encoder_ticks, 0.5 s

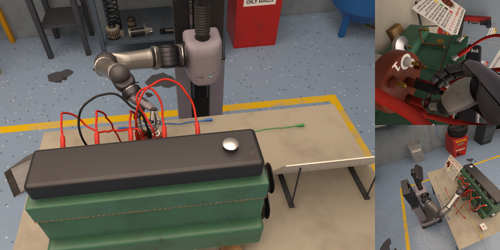R joints 124 71 82 94 -68 -58 -64, 554 -257 291, 66 -14 -73, 27 96 5, 27, tips 12 20 104, 20 59 105, 5 59 105, -8 34 57. Torso joints 582. Base. Camera 1331 -174 1102, -69 5 -72, 11 99 -4
3464,2854,2986,3117,1274,1383,1322,27,12,20,104,20,59,105,5,59,105,-8,34,57,582,0,0,2048

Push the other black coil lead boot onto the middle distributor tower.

3526,2929,2999,3237,1256,1332,1401,26,12,19,104,20,59,105,5,58,105,-8,34,56,582,0,0,2048
